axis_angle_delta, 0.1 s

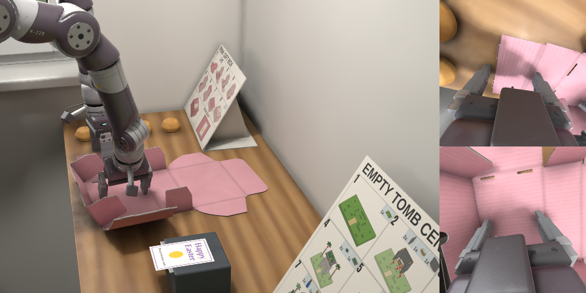R 430 -5 869, -3 42 -91, 100 6 0, 94. L 422 217 864, 1 -4 -100, 9 -100 4, 93. Base. Camera 174 -1297 1673, 32 83 -46, 93 -36 1

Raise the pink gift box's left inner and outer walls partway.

right position: -0.1 0.1 -0.8; rotation: -0.98 -0.05 0.21 0.2
left position: 0.4 -0.6 0.1; rotation: -0.72 0.12 -0.68 0.7; gripper: 9.4
